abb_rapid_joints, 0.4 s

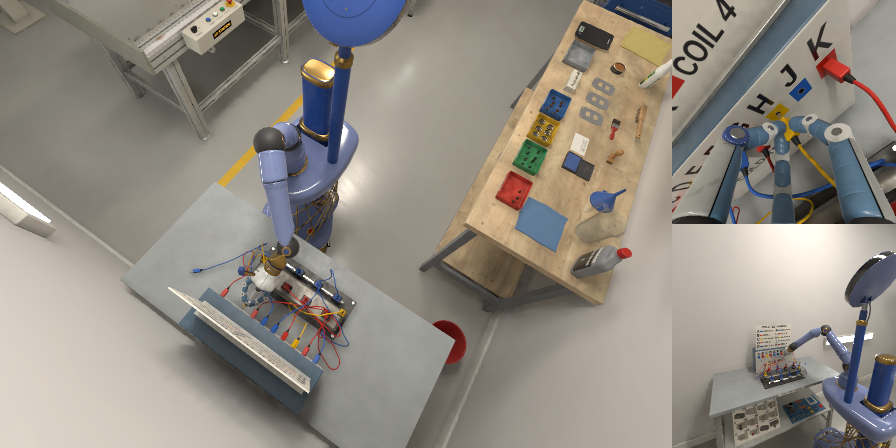R joints -25 35 17 97 89 -43 93, 651 264 200, 81 -12 -58, -59 -26 -77, 5, tips 0 -6 144, 13 8 145, -11 3 144. Torso joints 558. Base. Camera 665 532 1315, -35 -15 -92, -54 84 7
MoveAbsJ [-24.6,34.8,17.0,96.9,89.4,-43.3,93.5], vmax, fine, tool0;
g_MoveTo 5.3;
Set_thumb [0.0,-5.9,143.9];
Set_index [13.0,7.7,145.4];
Set_middle [-10.5,3.3,144.2];
Set_torso [558.4];
Set_base [0.0,0.0,0.0];

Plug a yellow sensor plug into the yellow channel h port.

MoveAbsJ [-24.3,35.8,17.0,95.2,89.8,-43.1,92.3], vmax, fine, tool0;
g_MoveTo 2.0;
Set_thumb [0.0,-0.4,140.9];
Set_index [-11.5,-3.3,128.4];
Set_middle [14.5,0.3,128.2];
Set_base [0.1,0.0,0.0];
